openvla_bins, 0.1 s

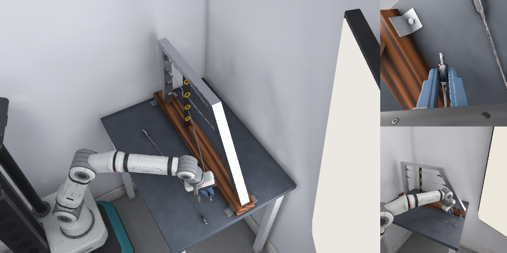R 75 262 1419, 39 53 75, -91 32 24, 12. Base. Camera 1322, -1 -64 -77

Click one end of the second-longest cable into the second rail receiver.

131 120 129 137 138 122 1 128 128 128
